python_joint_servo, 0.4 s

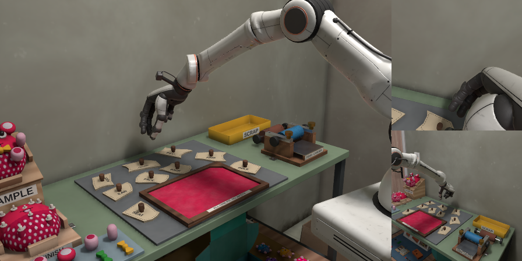R joints -17 48 70 19 24 -6, 836 317 943, 0 37 -93, 100 6 3, 31, tips 21 41 177, 33 92 178, 9 93 178, -14 57 94, -30 55 85. Torso joints 536. Camera -414 760 1416, 84 -42 -34, -46 -89 -4
arm.servo_j([-0.293, 0.837, 1.226, 0.324, 0.412, -0.097])
arm.gripper.move(0.031)
arm.move_thumb(0.021, 0.041, 0.177)
arm.move_index(0.033, 0.092, 0.178)
arm.move_middle(0.009, 0.093, 0.178)
arm.move_ring(-0.014, 0.057, 0.094)
arm.move_little(-0.030, 0.055, 0.085)
torso.move(0.536)

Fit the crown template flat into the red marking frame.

arm.servo_j([-0.322, 0.957, 1.164, 0.542, 0.282, -0.314])
arm.move_thumb(0.022, 0.041, 0.177)
